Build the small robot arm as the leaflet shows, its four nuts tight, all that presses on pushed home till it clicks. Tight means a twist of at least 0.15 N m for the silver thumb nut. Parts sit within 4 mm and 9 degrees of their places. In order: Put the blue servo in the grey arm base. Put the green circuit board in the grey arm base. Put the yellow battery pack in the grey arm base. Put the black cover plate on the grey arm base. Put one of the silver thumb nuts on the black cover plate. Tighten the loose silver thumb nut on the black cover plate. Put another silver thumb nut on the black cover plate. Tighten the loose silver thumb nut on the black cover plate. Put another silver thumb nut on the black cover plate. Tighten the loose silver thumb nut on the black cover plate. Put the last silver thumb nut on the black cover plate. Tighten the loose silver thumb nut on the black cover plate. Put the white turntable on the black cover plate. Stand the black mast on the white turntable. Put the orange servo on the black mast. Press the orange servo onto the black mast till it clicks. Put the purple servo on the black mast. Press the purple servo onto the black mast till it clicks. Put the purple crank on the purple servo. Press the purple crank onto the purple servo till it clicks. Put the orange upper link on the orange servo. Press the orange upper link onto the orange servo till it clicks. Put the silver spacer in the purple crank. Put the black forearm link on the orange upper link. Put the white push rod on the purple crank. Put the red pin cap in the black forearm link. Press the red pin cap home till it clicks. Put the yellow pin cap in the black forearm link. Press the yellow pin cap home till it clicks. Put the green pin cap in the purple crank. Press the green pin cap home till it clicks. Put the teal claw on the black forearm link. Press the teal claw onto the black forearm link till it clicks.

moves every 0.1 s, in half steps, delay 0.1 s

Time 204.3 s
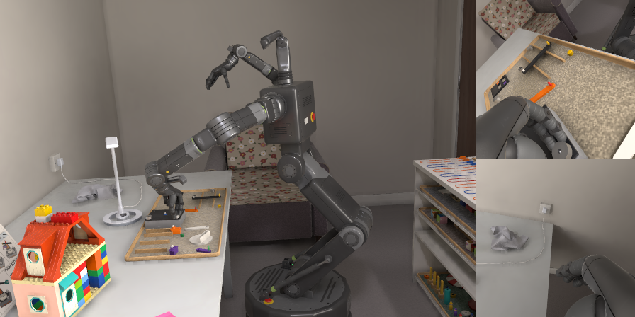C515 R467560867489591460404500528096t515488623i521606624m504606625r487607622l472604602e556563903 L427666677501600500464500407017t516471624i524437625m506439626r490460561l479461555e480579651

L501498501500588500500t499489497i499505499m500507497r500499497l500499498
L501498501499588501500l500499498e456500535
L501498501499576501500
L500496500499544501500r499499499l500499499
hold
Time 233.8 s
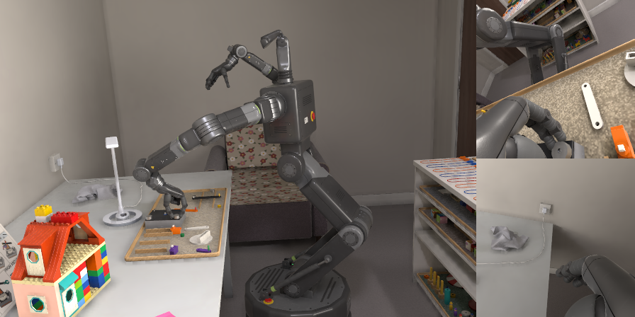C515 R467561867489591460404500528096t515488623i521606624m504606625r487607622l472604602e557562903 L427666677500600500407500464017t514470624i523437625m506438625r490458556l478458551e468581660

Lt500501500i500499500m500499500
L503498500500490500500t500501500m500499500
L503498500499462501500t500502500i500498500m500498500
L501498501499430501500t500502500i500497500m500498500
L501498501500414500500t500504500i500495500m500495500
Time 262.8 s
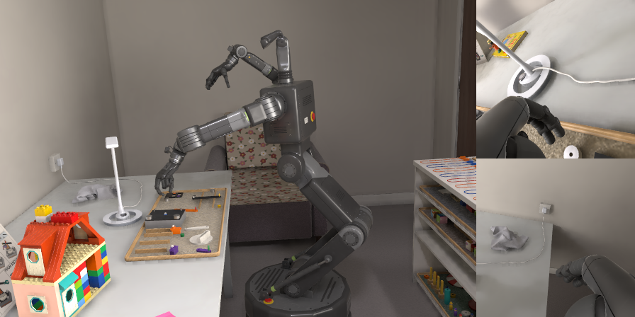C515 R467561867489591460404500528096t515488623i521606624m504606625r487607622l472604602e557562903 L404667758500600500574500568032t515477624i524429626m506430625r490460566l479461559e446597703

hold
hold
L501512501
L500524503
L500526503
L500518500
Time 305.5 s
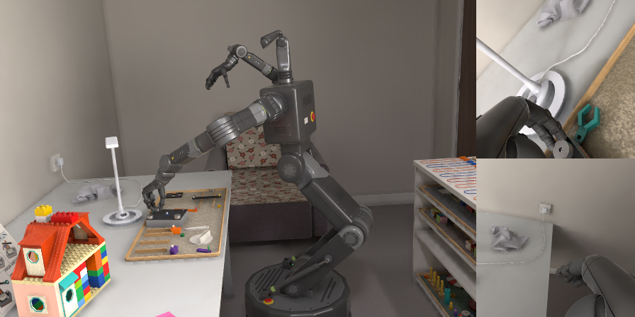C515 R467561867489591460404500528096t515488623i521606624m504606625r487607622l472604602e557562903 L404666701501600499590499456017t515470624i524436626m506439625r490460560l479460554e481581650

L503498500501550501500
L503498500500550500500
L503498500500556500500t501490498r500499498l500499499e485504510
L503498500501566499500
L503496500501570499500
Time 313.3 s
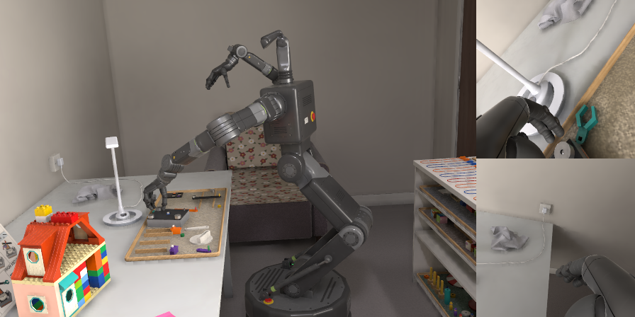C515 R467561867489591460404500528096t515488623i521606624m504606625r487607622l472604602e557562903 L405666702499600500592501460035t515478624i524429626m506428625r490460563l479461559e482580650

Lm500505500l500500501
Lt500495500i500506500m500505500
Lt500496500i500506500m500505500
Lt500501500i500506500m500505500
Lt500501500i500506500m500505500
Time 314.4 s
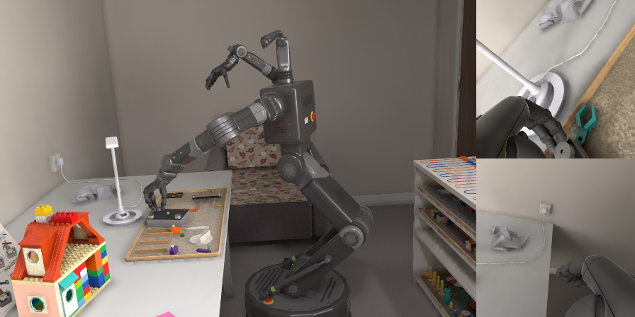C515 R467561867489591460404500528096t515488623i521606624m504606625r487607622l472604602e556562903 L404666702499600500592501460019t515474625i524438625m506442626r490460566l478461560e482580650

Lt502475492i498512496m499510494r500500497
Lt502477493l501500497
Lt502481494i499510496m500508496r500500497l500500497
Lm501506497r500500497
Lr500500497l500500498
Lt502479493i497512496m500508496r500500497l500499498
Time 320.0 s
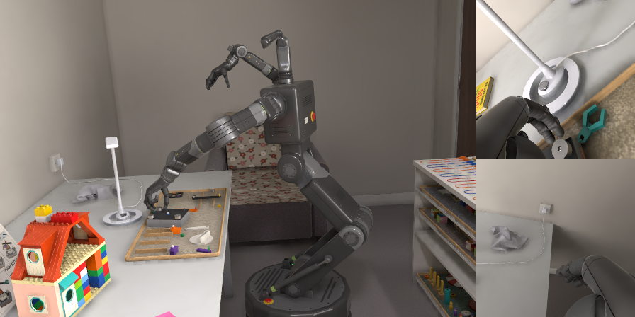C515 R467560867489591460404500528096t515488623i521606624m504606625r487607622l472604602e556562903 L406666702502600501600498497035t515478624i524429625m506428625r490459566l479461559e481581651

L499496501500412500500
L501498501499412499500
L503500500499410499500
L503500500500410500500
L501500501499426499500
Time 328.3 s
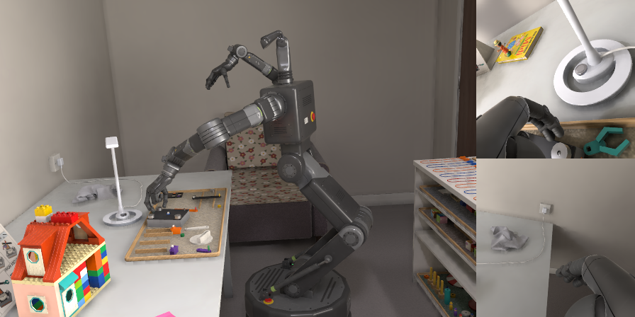C515 R467561867489591460404500528096t515488623i521606624m504606625r487607622l472604602e556562903 L405666703502600503586496551036t516478624i523429625m507425626r490460566l478461559e472584657

L507502496498430496500m498507498
L508500497498462496500m498508498
Lm498508498
Lm498507498
hold
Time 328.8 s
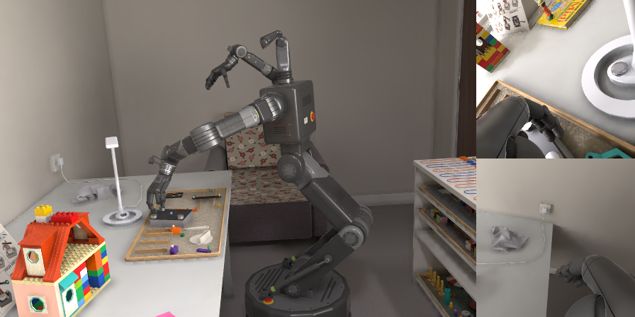C515 R467561867489591460404500528096t515488623i521606624m504606625r487607622l472604602e556562903 L405666702502600504553496585035t516478624i523429625m507427626r490460566l479461560e465588665

Lt499496500i500504500m499507499
hold
Lt500496500i500504500
Lt500496500i500504500m499507499
Li500504500
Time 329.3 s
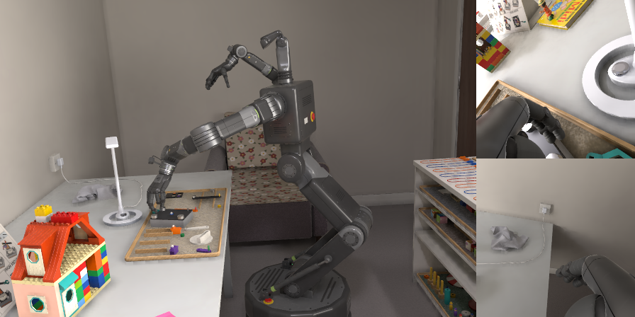C515 R467561867489591460404500528096t515488623i521606624m504606625r487607622l472604602e556562903 L405666702502600504553496585028t515474624i523433625m507429626r490460566l479461560e465588665

Lt500497500i500504500m499508499
Lt500501500i500504500
Li500504500m499509498
Li500504500m499509498
Li500504500m499509498
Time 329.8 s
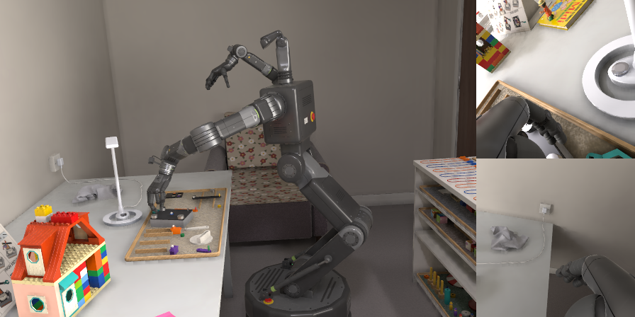C515 R467561867489591460404500528096t515488623i521606624m504606625r487607622l472604602e556562903 L405666702502600503553496585023t515473624i523440625m507431627r490460566l479461560e465588665

Li500504500m499509498
Li500505500m499510498
Li500505500m499510498
Li500505500m499510498
Li500504500m499511498
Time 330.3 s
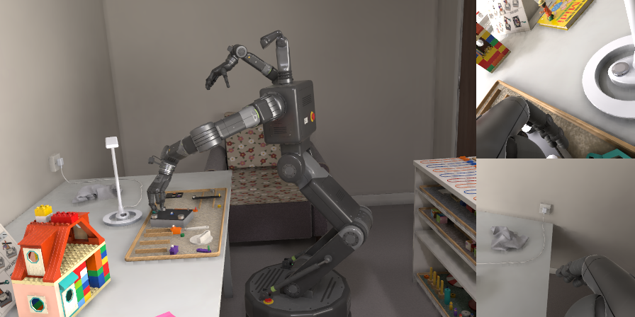C515 R467561867489591460404500528096t515488623i521606624m504606625r487607622l472604602e556562903 L405666702502600503553496585018t515473624i524446625m507434628r490460566l479461560e465588665

Lm499511498
Lm499511497
Lt500499500
Lt500493499i499503499m498509496r500500499l500500499
Lt501487497i499505498m498511495r500500497l500500498
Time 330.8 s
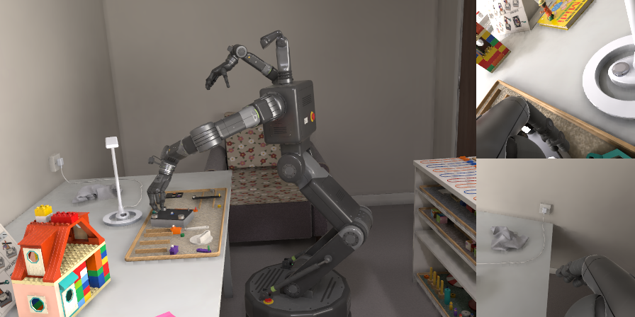C515 R467561867489591460404500528096t515488623i521606624m504606625r487607622l472604602e556562903 L405666702502600503553496585013t515473624i524450625m508440628r490460566l479461560e465588665

Lt501481495i498508497m498514493l501500497
Lt501485495i498506497m499513494r500500497
Lt501492498i499503498m499508496r500500497l501499497
Lt500502501i500502499m500499501r500500497
Lt500505502i501497501m500496502r500500504l499500503
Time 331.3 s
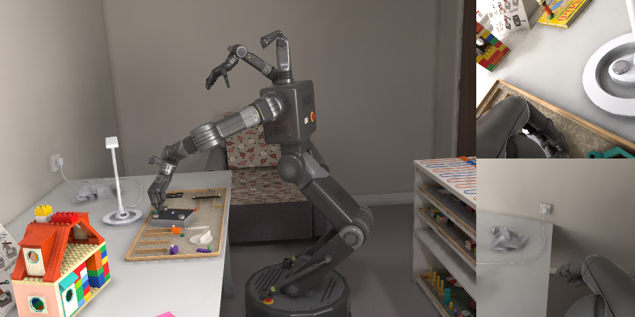C515 R467561867489591460404500528096t515488623i521606624m504606625r487607622l472604602e556562903 L406666702503600503553496585000t515461622i523453624m506452623r490460562l480461556e465588665

Lt500501502
hold
Lt499497501m500498501
Lt499496500
Lt499495500
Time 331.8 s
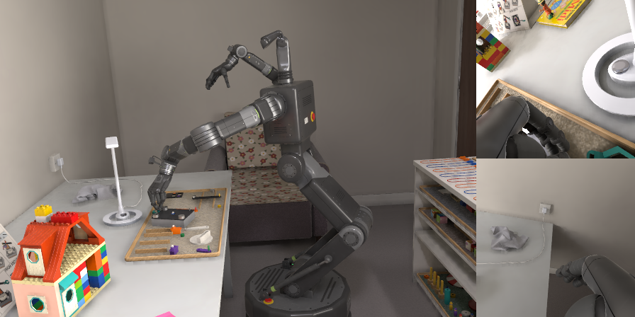C515 R467561867489591460404500528096t515488623i521606624m504606625r487607622l472604602e556562903 L406666702503600504553495585000t515462624i524450625m506447625r490460566l478461559e465588665

Lt500497499i500501499m500501499
Lt501490496i499505498m500505497r500500498l501500499
Lt502484493i497508497m500509496r500500497l501500497
L501498499500504500500t501487496i498507498m500506498
L501498499500516500500t500498499i499503499m500501500r500500497l501499497
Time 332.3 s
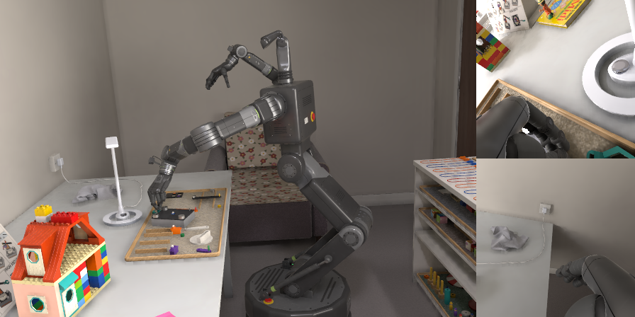C515 R467561867489591460404500528096t515488623i521606624m504606625r487607622l472604602e556562903 L406666702503600504553495585000t515457623i523450625m506450624r490460564l479461557e465588665

L501498501501530501500t500499500i500502499r500500497
L501498501501536501500r500500497l500500498
L503498500501538501500m500501500r499499498l499499499
L504498498501538501500
L503498497503538503500
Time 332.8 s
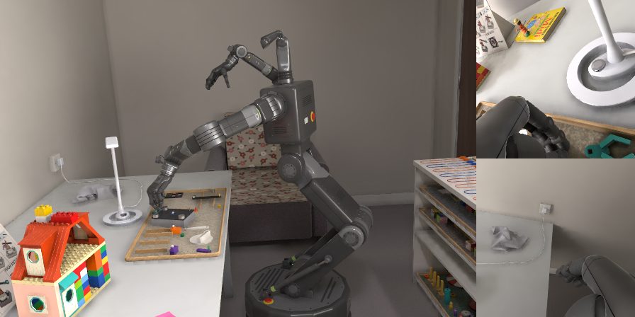C515 R467561867489591460404500528096t515488623i521606624m504606625r487607622l472604602e556562903 L405666703504600504574495567000t516458624i524450625m506449625r490460560l478460554e468587661

L503498497501540501500t500491497i498505498m499504498r500499500l501501501
L503498497500538503500t500485494i497508497m499507497r500499499l501500500
L503498497500538503500t500487495m499505497r500499497l500499498
L501498499503538503500t500497498i499503499m500501499l500499498
L503500500501540501500t500500499i500501499m500499500r500499498l500500498
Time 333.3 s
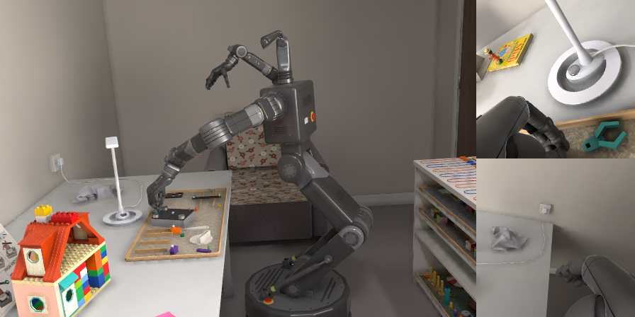C515 R467561867489591460404500528096t515488623i521606624m504606625r487607622l472604602e556562903 L405666702503600503592496538000t515456623i523449625m505451624r490458558l478459553e474584656

L503500500501538501500r500499500l501501500
L503500500501538501500t499500500r500500502l501501501
L503498497501538501500i500502500l501501502
L503498497501538501500r500501502
L503500500503536500500l500500501
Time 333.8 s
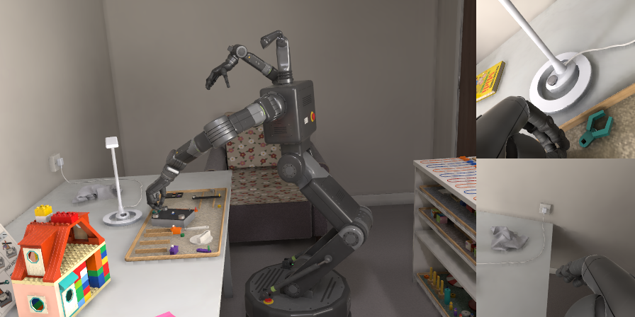C515 R467561867489591460404500528096t515488623i521606624m504606625r487607622l472604602e556562903 L405666702503600503600497508000t516457623i524448626m506449624r490458559l479460553e479582652

L503500500503528500500
L503500500501520501500
L503500497500514500500i499503499
L503500497500512500500
L503500497500512500500
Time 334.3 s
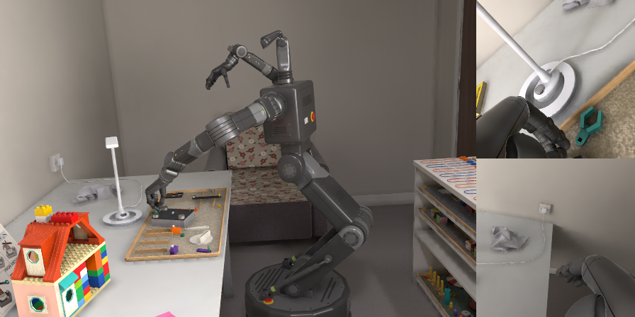C515 R467561867489591460404500528096t515488623i521606624m504606625r487607622l472604602e556562903 L405666702503600504599498484000t516456623i525448626m506449624r490459560l478460554e481580651

L503500500500514500500
L504500498500522500500
L504500498501532501500t499494498i498506498m500504499
L503500497501536501500t500488495i497509497m500507497r500500499l500500499
L503500497501538501500t501487494i497509496m500508496r500499498l500499498
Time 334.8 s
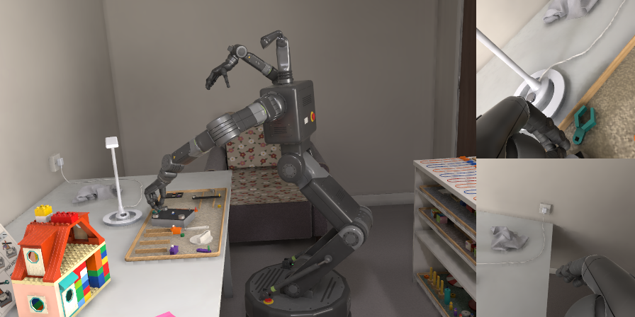C515 R467561867489591460404500528096t515488623i521606624m504606625r487607622l472604602e556562903 L406666702503600504593499464000t516455623i525449626m506450625r490459560l478460554e482580650

L500498500501538501500t500495498i498505498m500503498r500499497
L500498500501540501500t499502500i500501499m500499500l500499498
L499498501501540501500t500502500l501500499
L501498501501540501500i500501500r500500501l501500501
L500496503501540501500r500501502l501501502
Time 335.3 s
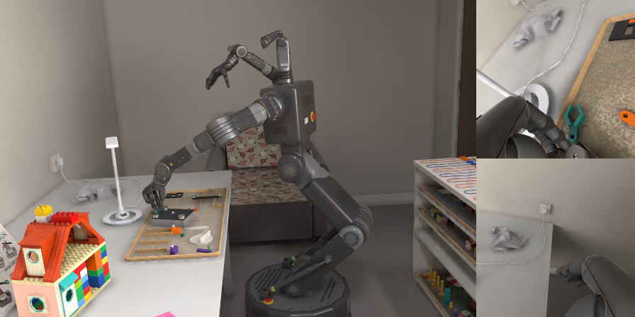C515 R467561867489591460404500528096t515488623i521606624m504606625r487607622l472604602e556562903 L406666702503600504576500435000t516457623i525449625m506450624r490458557l478459552e481580651

L501498501501538501500r500501502l500501502
L501496501501538501500i499502499r500500502e485504510
L501498501501540501500l500500501
L499496501500540503500i499503499
L501498501501536501500
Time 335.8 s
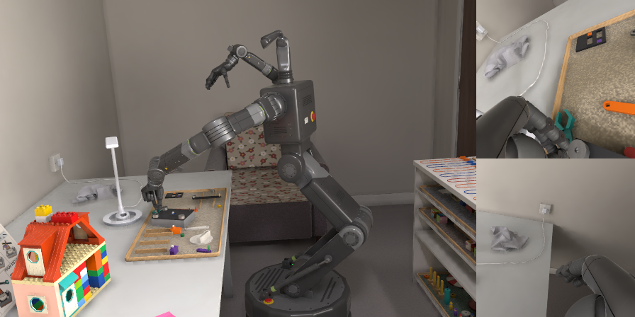C515 R467560867489591460404500528096t515488623i521606624m504606625r487607622l472604602e556562903 L406666702504600504549502413000t516458623i524449626m506450624r490458560l478460554e477582653

L501498501501524501500t499499500
hold
L503498500
Lm500501500
hold
Lt499501500i499501499m500499500r500501501l501500501
Lt499509501i501492501m500490501r500501503l500500502
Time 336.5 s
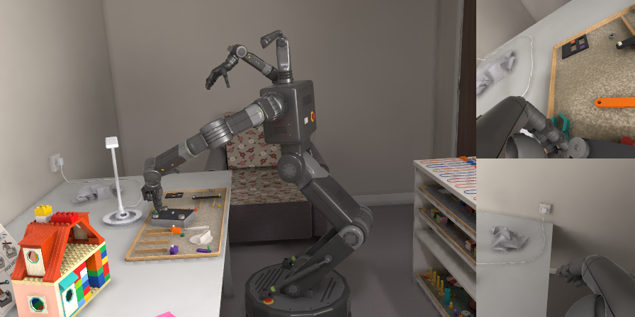C515 R467561867489591460404500528096t515488623i521606624m504606625r487607622l472604602e557562903 L405666702503600504536503407000t515458623i524449626m506450625r490458560l478460555e475584655

Lt499518501i501484501m500482501r500501505l500500503
Lt500519501i501482501m500481501r500501505
Li499486499m500488500r500500502l500500502
Lt501508501r500500501
Lt500504500i499497499
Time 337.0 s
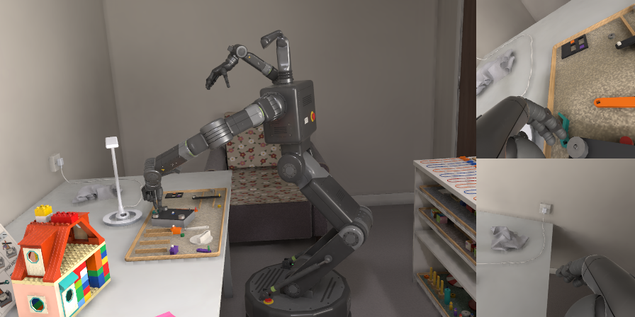C515 R467561867489591460404500528096t515488623i521606624m504606625r487607622l472604602e556562903 L406666702504600504536502407031t515476624i525431626m506430626r490460566l478460558e475584655

Lt500503500l500501501
Ll501501501
Lt500500501
L501492501t500499500
L500484500
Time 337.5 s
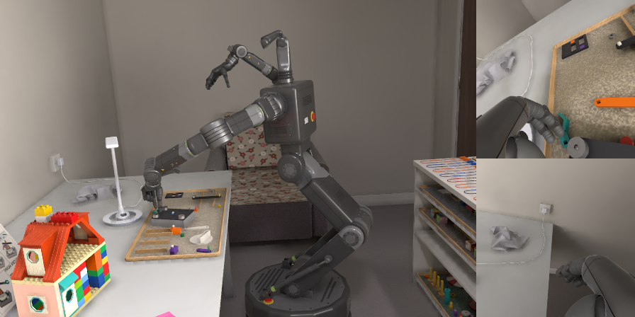C515 R467561867489591460404500528096t515488623i521606624m504606625r487607622l472604602e556562903 L406666702503600504536502407036t515480625i524428625m506428625r490460566l479461559e475584655

L500476500t500499500
L501474501t500499500
L501478501
hold
hold
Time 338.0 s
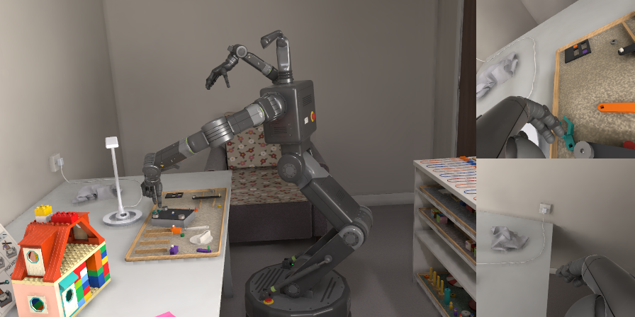C515 R467561867489591460404500528096t515488623i521606624m504606625r487607622l472604602e556562903 L406661702503600504536502407035t515478624i524428625m506428625r490460566l479461559e476582654

hold
L510498501
L518498501
L523496502
L521496504
L523496502
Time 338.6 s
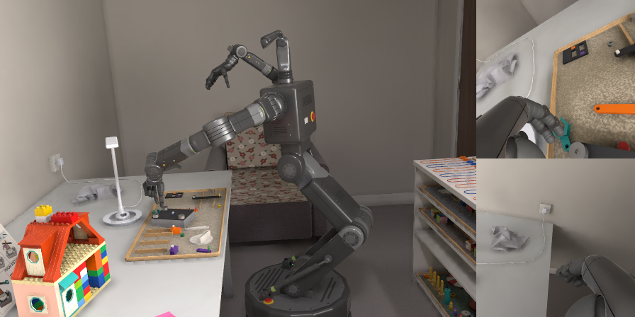C515 R467561867489591460404500528096t515488623i521606624m504606625r487607622l472604602e556562903 L408661702503600504536502407035t515478624i524428625m506428625r490460566l479461559e478581653

L520498502
L513504501
L506512500
L501516501
L501514501
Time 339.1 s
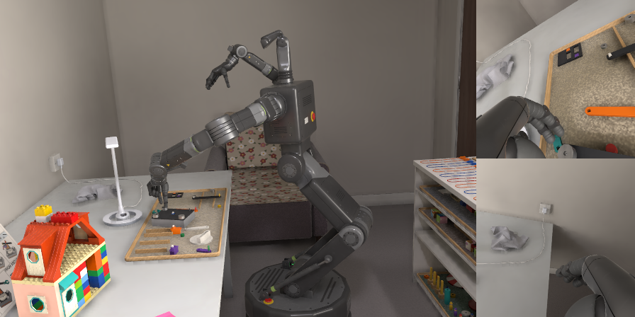C515 R467560867489591460404500528096t515488623i521606624m504606625r487607622l472604602e556562903 L412661702503600504536502407035t515478624i524428625m506428625r490460566l479461559e480581651

L500514500
L500512500
L501508501
hold
hold
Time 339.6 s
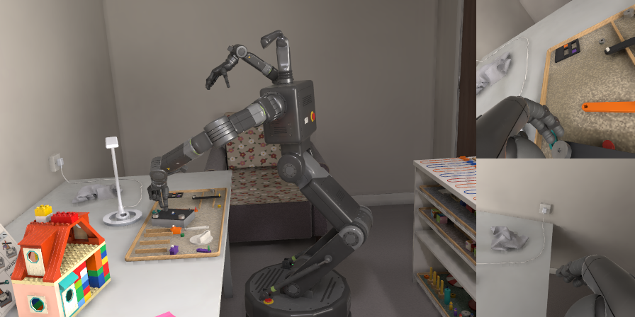C515 R467561867489591460404500528096t515488623i521606624m504606625r487607622l472604602e556562903 L412666702503600504536503407035t515478624i524428625m506428625r490460566l479461559e479582652

hold
L501498501494500503500
L500498503490498507500
L502496504
L500496506497494503500
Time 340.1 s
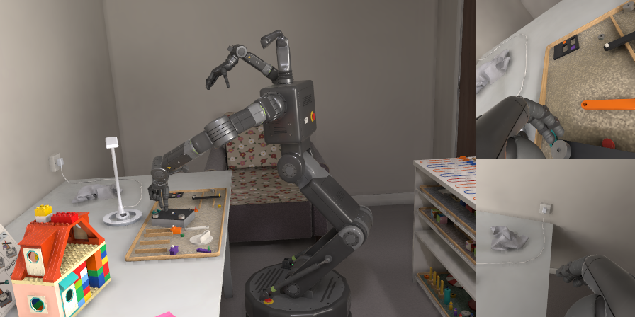C515 R467561867489591460404500528096t515488623i521606624m504606625r487607622l472604602e556562903 L412666703501600500537500407035t515478624i524428625m506428625r490460566l479461559e479581652

L500498503499474499500
L501498501499452499500
L501498499499442499500
L501496501499442499500
L500496503499446499500
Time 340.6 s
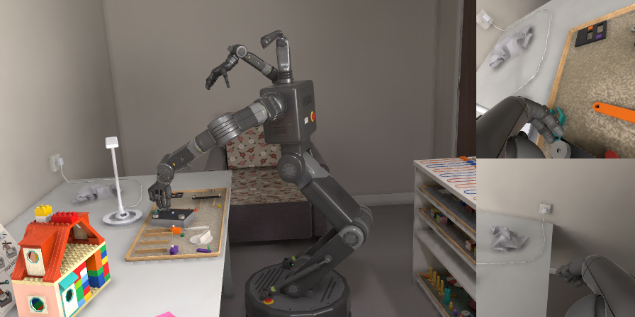C515 R467561867489591460404500528096t515488623i521606624m504606625r487607622l472604602e556562903 L412666703502600499565498424035t515478624i524428625m506428625r490460566l479461559e483579649

L500498503499448499500
L501500501497446497500
L500498500497444497500
L499496501497442497500
L499498501497432497500
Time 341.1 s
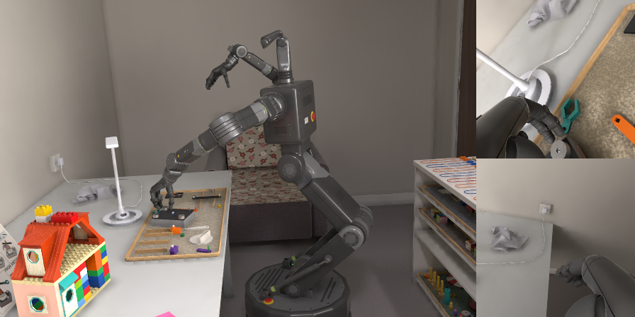C515 R467561867489591460404500528096t515488623i521606624m504606625r487607622l472604602e556562903 L412666703504600498590495458035t515478624i524428625m506428625r490460566l479461559e484579649

L499498501497420497500
L499498501497414497500e465516522
L499498501497412497500
L497498500494412497500
L500500500496410496500e446520542
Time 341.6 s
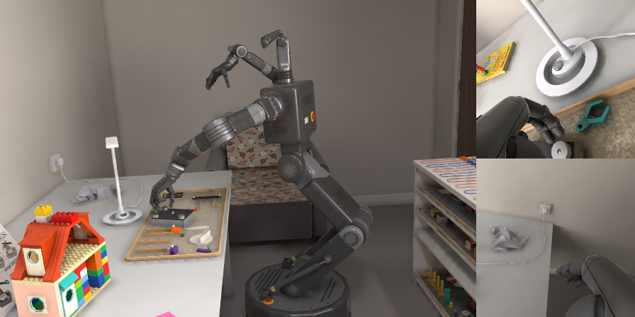C515 R467560867489591460404500528096t515488623i521606624m504606625r487607622l472604602e557562903 L412666703507600501595493532035t515478624i524428625m506428625r490460566l479461559e478582653

L501500499496410496500
L501500499496412496500
L503500500497436494500
L501498501498470496500
hold
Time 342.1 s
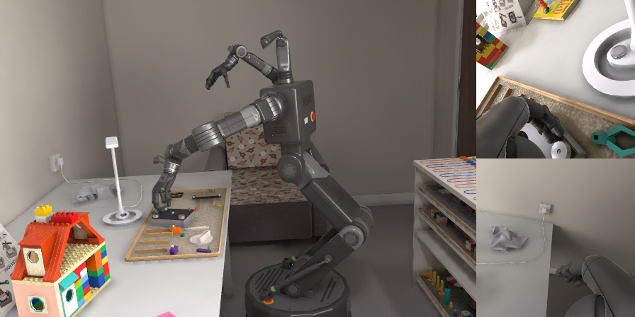C515 R467561867489591460404500528096t515488623i521606624m504606625r487607622l472604602e556562903 L411666703508600504556492583035t515478624i524428625m506428625r490460566l479461559e466587663

Li499501500
hold
Lt500496500i499505500m500504500
Lt500495500i499506500m500505500
L504500498t500495500i499506500m500505500
Lt500496500i499508499m500505500
